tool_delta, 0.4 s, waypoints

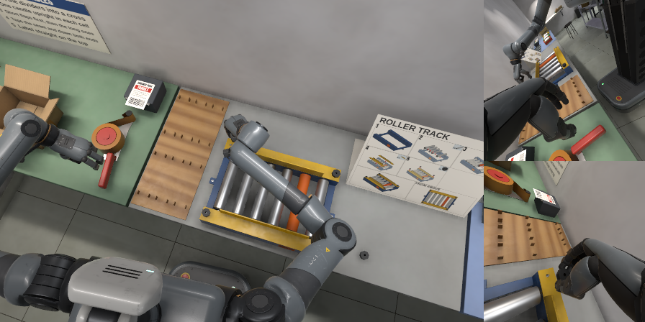R -31 1090 510, 1 100 -1, -45 1 89, 20, tips 17 27 123, 25 64 124, 6 64 124, -14 43 56. L -488 1012 391, 0 100 1, -98 -1 21, 43, tips 17 -17 124, 26 -76 125, 6 -76 125, -13 -40 66. Base. Camera 1221, -1 93 36, 100 1 0

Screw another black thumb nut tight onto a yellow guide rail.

R508509524499501497484t502517495i499491498m500493497r500500500 L500500500500500500499t500500500i500500500r500500500 B500500500
